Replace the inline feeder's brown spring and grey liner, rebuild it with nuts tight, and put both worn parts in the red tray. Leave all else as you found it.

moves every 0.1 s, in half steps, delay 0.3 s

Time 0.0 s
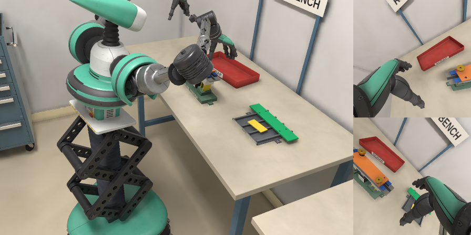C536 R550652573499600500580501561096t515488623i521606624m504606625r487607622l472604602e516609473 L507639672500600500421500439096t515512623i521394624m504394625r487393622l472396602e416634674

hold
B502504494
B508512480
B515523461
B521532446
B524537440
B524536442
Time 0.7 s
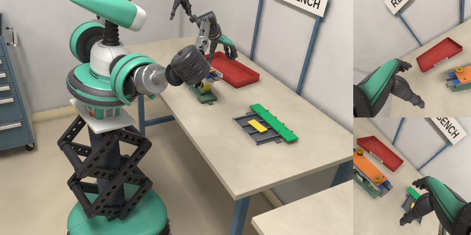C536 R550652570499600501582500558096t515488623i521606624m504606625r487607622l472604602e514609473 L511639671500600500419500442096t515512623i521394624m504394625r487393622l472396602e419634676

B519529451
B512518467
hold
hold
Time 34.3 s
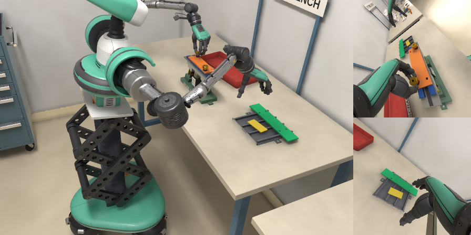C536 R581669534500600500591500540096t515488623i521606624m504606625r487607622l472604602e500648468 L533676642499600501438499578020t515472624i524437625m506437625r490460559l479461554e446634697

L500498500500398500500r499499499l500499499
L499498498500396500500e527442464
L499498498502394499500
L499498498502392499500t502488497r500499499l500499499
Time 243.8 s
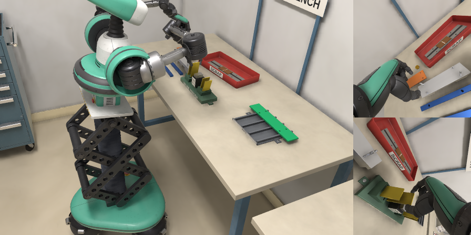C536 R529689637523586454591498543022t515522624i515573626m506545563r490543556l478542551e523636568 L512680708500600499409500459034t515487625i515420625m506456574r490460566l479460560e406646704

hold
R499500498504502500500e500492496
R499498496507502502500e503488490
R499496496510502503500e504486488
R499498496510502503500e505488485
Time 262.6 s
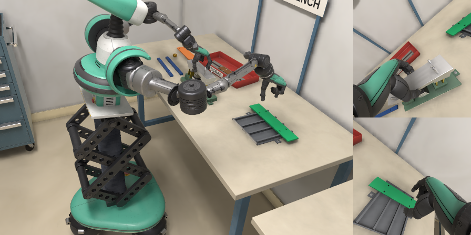C536 R606684548500600500592500540034t515513625i515580625m506544574r490540566l479539560e519645484 L536690623500600500409500458048t514486625i524423625m506423626r490457556l478458551e467640684

R515572505 L493448511t501509499i500491500m500490499r500500503l501502503
R507552502 L481440535t501506500i500493500m500492500r500501504l501503504
R503534501e504504505 L469438560t501502500i500497500m500497500r500502507l500501503e445478537
R499518503 L459446581t500499500r500500504l501502503e425484551
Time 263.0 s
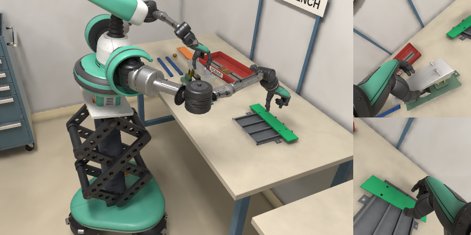C536 R614701551500600500592500540034t515513625i515580625m506544574r490540566l479539560e523650491 L536685623500600500409500459054t514489625i524420625m506420626r490457556l478458551e466638684

R499508503500500500500 L457458591r500500504l501500504e419498551
R498504501 L454470596t500499500r500500502e410506550
L455478598501502502500r500500502l500499503
L455484598r500501501
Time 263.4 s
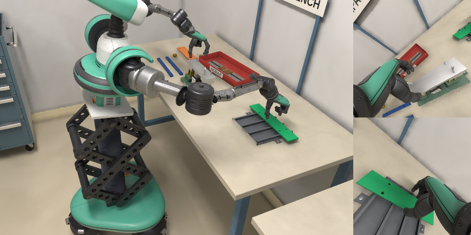C536 R615709552500600500592500540034t515513625i515580625m506544574r490540566l479539560e524651492 L531673634500600500409500459065t515494624i524414626m506413626r490459562l478461555e456634691

L455488598r500501501l500500501
L453494598r500501501
L451498599
L453504598500500500500
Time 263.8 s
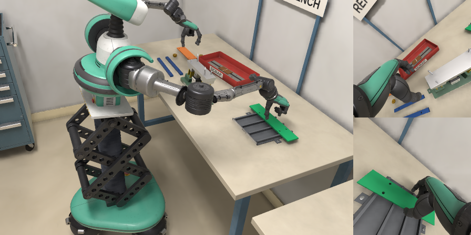C536 R615710552500600500592500540034t515513625i515580625m506544574r490540566l479539560e524652492 L521668654500600500409500459064t515493624i524414626m506414626r490459565l479461559e437636701

L455508598
L455514598
L456522595
L458534588
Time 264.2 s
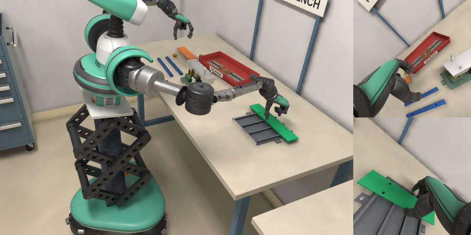C536 R615710552500600500592500540034t515513625i515580625m506544574r490540566l479539560e524652492 L511667674500600500409500460064t515493624i524414626m506414626r490460566l479461560e417642704

L464542575500502500500
L476542551
L487536528
L496524512
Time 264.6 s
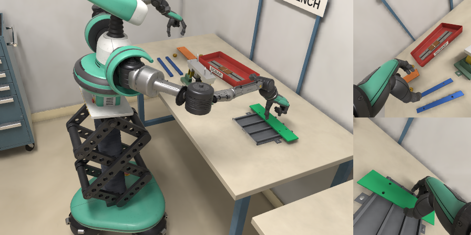C536 R615710552500600500592500540034t515513625i515580625m506544574r490540566l479539560e524652492 L502672694500600500409500460064t515493624i524414626m506414626r490460566l479461560e400646702

L499514503
L500506500
hold
hold
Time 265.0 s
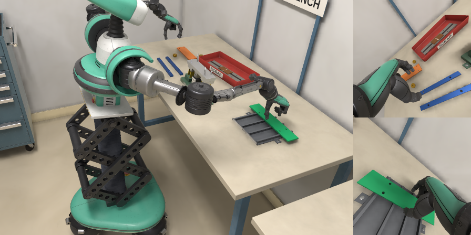C536 R615710552500600500592500540034t515513625i515580625m506544574r490540566l479539560e524652492 L499680701500600500408500460064t515493624i524414626m506414626r490460566l479461560e393648701

hold
hold
hold
L502500499
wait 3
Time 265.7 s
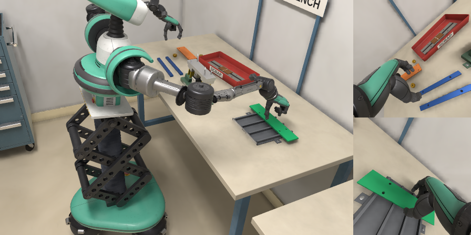C536 R615710552500600500592500540034t515513625i515580625m506544574r490540566l479539560e524652492 L499681701500600500408500460064t515493624i524414626m506414626r490460566l479461560e393648701

Ri500502500m500500501
Rt500494501i502508501m499501512
Rt500485501i505517501m498513534
Rt500479499i506518500m499543547
Rt500482497i506517497m501557536
Rt500489497i505509498m502547516
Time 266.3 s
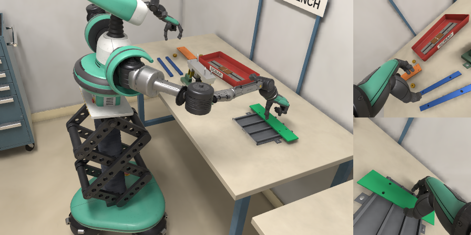C536 R615710552500600500592500540037t515512625i515583626m506543577r490540566l479539560e524652492 L499681701500600500408500460064t515493624i524414626m506414626r490460566l479461560e393648701

Rm501526502
hold
hold
hold
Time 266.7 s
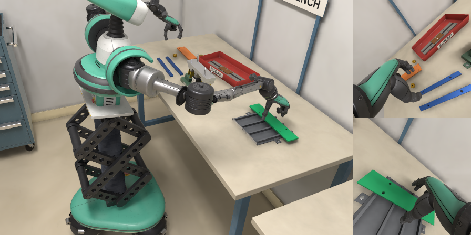C536 R615710552500600500592500540096t515490623i523604625m506597626r490540566l479539560e524652492 L499681701500600500408500460064t515493624i524414626m506414626r490460566l479461560e393648701

hold
R503504501t500511502i500495501m500494500
R503508503t500517502i500489501m500489500
R503510503t500516501i500488501m500488500
R503512501t500510500i500489500m500488500
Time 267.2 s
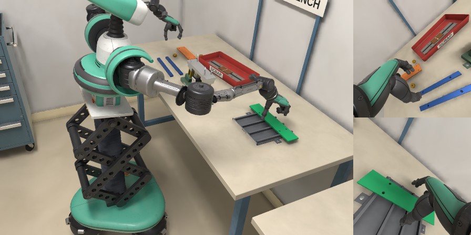C536 R615710552500600500592500540096t515488623i524606624m506606625r490540566l479539560e524652492 L499681701500600500408500460064t515493624i524414626m506414626r490460566l479461560e393648701

R502514499i500496500m500495500
R500514500i500496500m500495500
R500518500t500502500i500501500m501500500
R500524500t500507500i500498500m500498500r500500499l500500499
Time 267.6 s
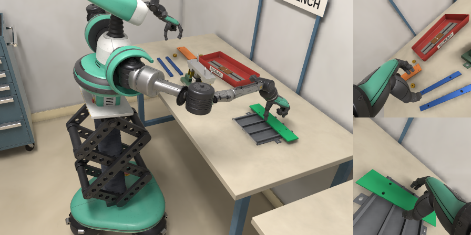C536 R616712552500600500592500540072t515505624i524592626m506593625r490540566l479539560e525652493 L499681701500600500408500460064t515493624i524414626m506414626r490460566l479461560e393648701

R500522500t500499500i500497500m500497500r499500500l500499500
R500512500t500503500i500498500r500500499
R500504500t500496500i500498500r500500501l500500501
Rt500498500
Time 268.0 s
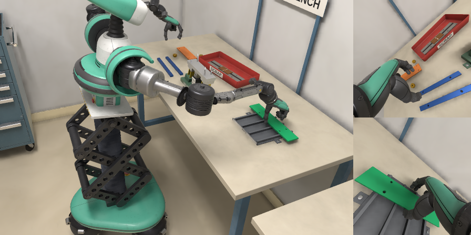C536 R616716552500600500592500540066t515509624i524590626m506590625r490540566l479539559e525654494 L499681701500600500408500460064t515493624i524414626m506414626r490460566l479461560e393648701

hold
hold
Rt500502500i500498500m500497500
Rt500505500i500496500m500495500
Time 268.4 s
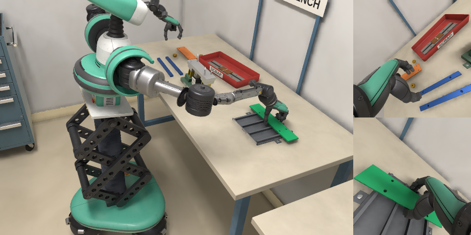C536 R616718552500600500592500540064t515508624i524587626m506587625r490540566l479539560e525654494 L499681701500600500408500460064t515493624i524414626m506414626r490460566l479461560e393648701

Ri500496500m500495500
Rt500504500i500496500m500495500
Rt500499500i500495500m500495500
Ri500495500m500495500
Ri500495500m500500499
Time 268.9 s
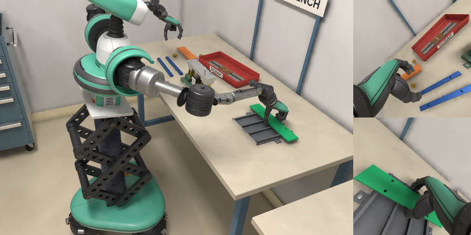C536 R616718552500600500592500540056t515511624i524583626m506582626r490540567l479539560e525654494 L499681701500600500408500460064t515493624i524414626m506414626r490460566l479461560e393648701

Ri500495500m500502500
Rt500504500i500498500m500498500r500500499
Rt501512499i499496499m500493499r500500498l500500498
Rt501519498i499493499m500490498r500500497l501500497
Rt501520498i499491499m500491498r500500497
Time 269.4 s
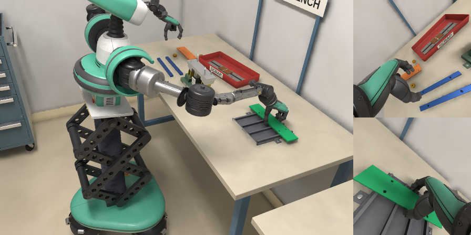C536 R616718552500600500592500540055t515509624i524578626m506580625r490540567l479539560e525654494 L499681701500600500408500460064t515493624i524414626m506414626r490460566l479461560e393648701

Rt501520497i499489498m500489497r500500497l501501497
Rr500500497
Rr500500497l500500498
Rt501521498m500490498r500500497l500500498
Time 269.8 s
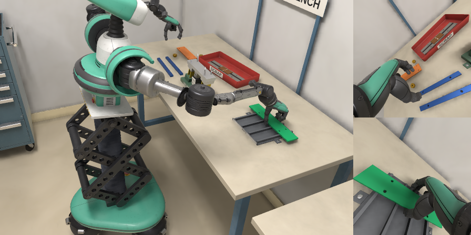C536 R616718552500600500592500540051t515511624i524577626m506578625r490540563l479539557e525654494 L499681701500600500408500460064t515493624i524414626m506414626r490460566l479461560e393648701

hold
Rr500501497l500501498
hold
R498492501l500501498
R498478501
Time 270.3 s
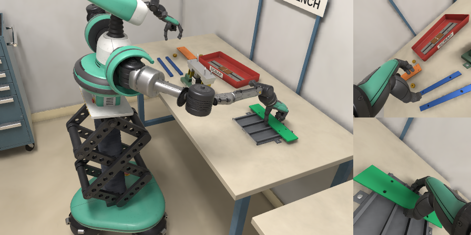C536 R616718552500600500592500540051t515511625i524577625m506577625r490540559l479540554e525654494 L499681701500600500408500460064t515493624i524414626m506414626r490460566l479461560e393648701

R500462500r500501499l500501498
R500454500
R494442507
R482424515t502521497r499501499
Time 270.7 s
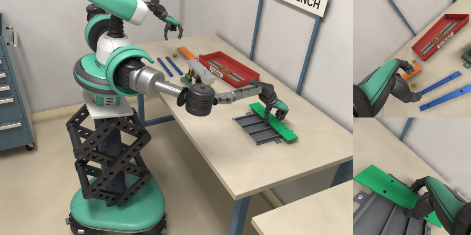C536 R616715552500600500592500540051t515511625i524577625m507577625r490541557l478541552e525654494 L499681701500600500408500460064t515493624i524414626m506414626r490460566l479461560e393648701

R467412527e493468488
R451412541
R437420555
R429428562
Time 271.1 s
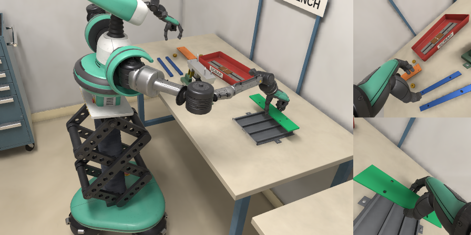C536 R613703554500600500592500540051t515511625i524577625m507577625r490542556l478542551e524651492 L499681701500600500408500460064t515493624i524414626m506414626r490460566l479461560e393648701

R424440566
R423446569
R422450571e508476516
R418456573e510476522
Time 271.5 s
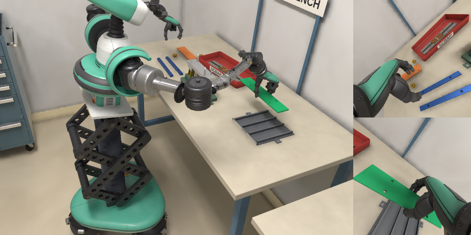C536 R601687565501600500592500540051t515511625i524577625m507577625r490542556l478542551e523645490 L499681701500600500408500460064t515493624i524414626m506414626r490460566l479461560e393648701

R416460573e512476526
R416462573e514476531
R414468574e517476541
R415470576
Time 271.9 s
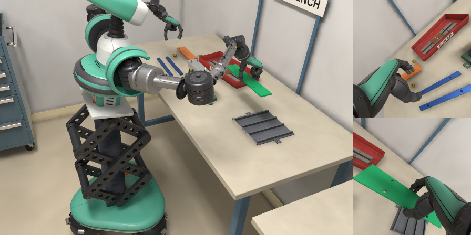C536 R584677580500600500592500540051t515511625i524577625m507577625r490542556l478542551e524641493 L499681701500600500408500460064t515493624i524414626m506414626r490460566l479461560e393648701

R415474576
R415478576
R413480577e518472566
R413484577e513472570
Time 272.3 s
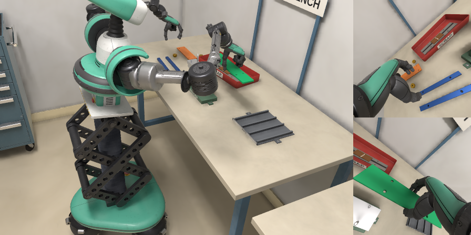C536 R567671595500600500592500540051t515511625i524577625m507577625r490542556l478542551e527636500 L499681701500600500408500460064t515493624i524414626m506414626r490460566l479461560e393647701

R415492576e511474575
R416502573e507480578
R430514560e505490566
R456528537e505504543
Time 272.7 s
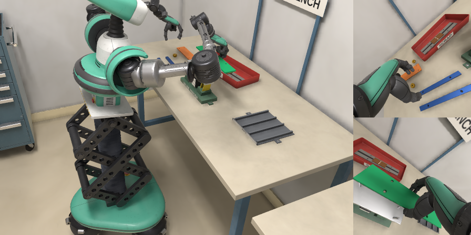C536 R549668611500600500592500540051t515511625i524577625m507577625r490542556l478542551e531631514 L499681701500600500408500460064t515493624i524414626m506414626r490460566l479461560e393648701

R483528517e504506518
R495522504
R499514498
hold
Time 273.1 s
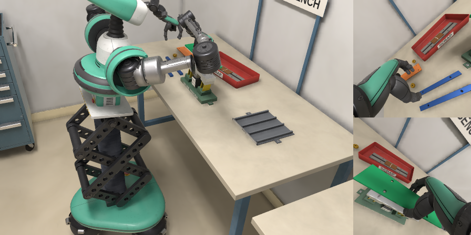C536 R536671622500600500592500540051t515511625i524577625m507577625r490542556l478542551e532629527 L499681701500600500408500460064t515493624i524414626m506414626r490460566l479461560e393648701

hold
hold
hold
hold
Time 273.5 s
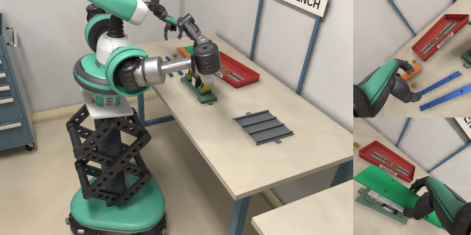C536 R536674622500600500592500540051t515511625i524577625m507577625r490542556l478542551e532630528 L499681701500600500408500460064t515493624i524414626m506414626r490460566l479461560e393648701

hold
Rt500521497i500490499m499490498r500501500
R498500501
R499504503
R498506501
R500506500
R500506500
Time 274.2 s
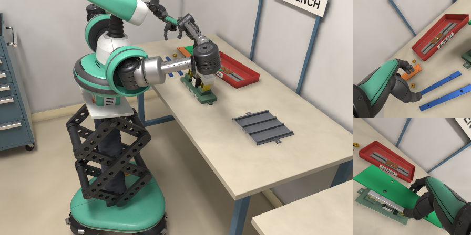C536 R536674622500600500592500540051t515511625i524577626m506577626r490543556l478542551e532630528 L499681701500600500408500460064t515493624i524414626m506414626r490460566l479461560e393648701

R500508500
R500508500
R499508498
R499510498
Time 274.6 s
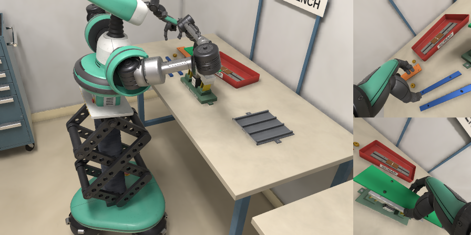C536 R536676622500600500592500540051t514511625i525577626m506577626r490543556l478542551e532631528 L499681701500600500408500460064t515493624i524414626m506414626r490460566l479461560e393648701

R500510500
R500510500
R500510500
R499510498t502520497
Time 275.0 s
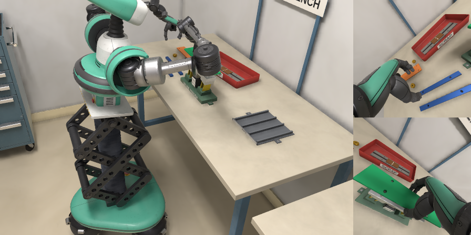C536 R536678622500600500592500540051t514511625i525577626m506577626r490543556l478542551e533632528 L499681701500600500408500460064t515493624i524414626m506414626r490460566l479461560e393648701

R500510500
R500510500
R498510501
R497510499502500499500
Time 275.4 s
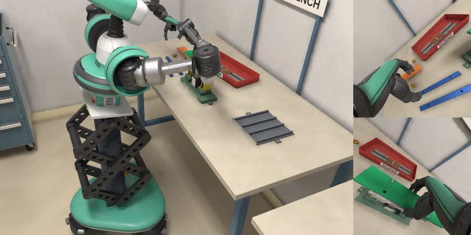C536 R536680622500600500592500540051t515511625i525577626m506577626r490543556l478542551e533633528 L499681701500600500408500460064t515493624i524414626m506414626r490460566l479461560e393648701

R500510500
R500510500
R500510500
R500510500
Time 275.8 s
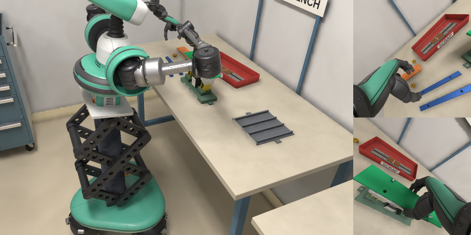C536 R536683622500600500592500540051t515511624i525577626m506577626r490543556l478542551e533634528 L499681701500600500408500460064t515493624i524414626m506414626r490460566l479461560e393648701

R500510500
R499510498
R499510498
R500508500
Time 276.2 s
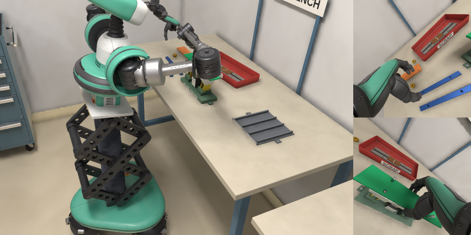C536 R536685622500600500592500540051t515511624i525577626m506577626r490543556l478542551e533635528 L499681701500600500408500460064t515493624i524414626m506414626r490460566l479461560e393648701

R500506500
hold
hold
Rt501510499i499495499m500495498 L502518493t500494500i500505500m500506500
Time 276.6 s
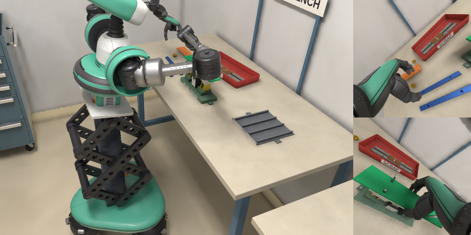C536 R536687622500600501592500540051t515511624i525577626m506577626r490543556l478542551e534636528 L499681701500600500408500460064t515493624i524414626m506414626r490460566l479461560e393648701

Rt500499500i500499500m500499500 L505540485t500488500i500511500m500511500
Ri500501500m500501500 L509570478t500488500i500512500m500512500
R498496501t500499500i500502500m500502500 L512590474t500489500i500512500m500512500
R498484501t500499500i500502500m500502500e497486503 L508602476500498500500t500491500i500506500m500506500
